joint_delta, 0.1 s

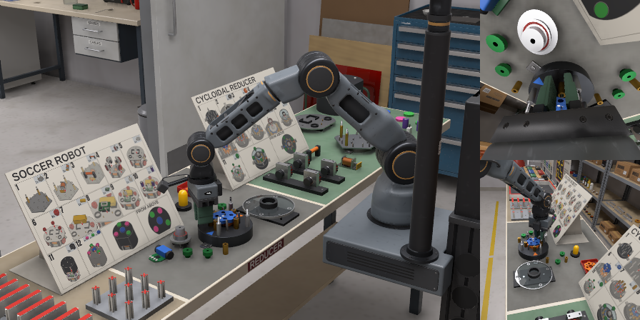R joints -36 38 90 0 52 -17, 470 299 59, 0 0 -100, 79 -61 0, 17. Torso joints 490. Base. Camera -544 1677 899, 51 -78 -37, -84 -54 -2

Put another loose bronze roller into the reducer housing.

R500499499500502500500 B500500500
